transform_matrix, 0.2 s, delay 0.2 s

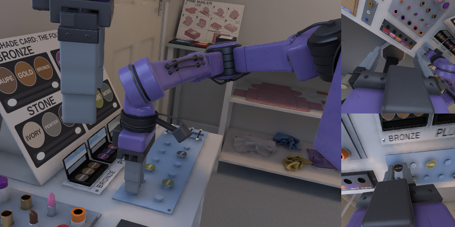R 440 -236 26, 0 0 -100, -32 -95 0, 25. L 514 0 294, 0 0 -100, 0 -100 0, 94. Base. Camera 480 336 409, -16 -92 -37, -99 13 10
right matrix: 0.949 -0.316 0.001 0.440 -0.316 -0.949 -0.004 -0.236 0.002 0.003 -1.000 0.026; gripper: 0.025
left matrix: 1.000 0.000 0.000 0.514 0.000 -1.000 0.000 0.000 0.000 0.000 -1.000 0.294; gripper: 0.094
base: 0.000 0.000 0.000

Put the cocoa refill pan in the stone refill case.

right matrix: 0.943 -0.333 0.002 0.443 -0.333 -0.943 -0.003 -0.324 0.003 0.002 -1.000 0.047; gripper: 0.022
left matrix: 1.000 0.000 0.000 0.513 0.000 -1.000 0.000 0.000 0.000 0.000 -1.000 0.294
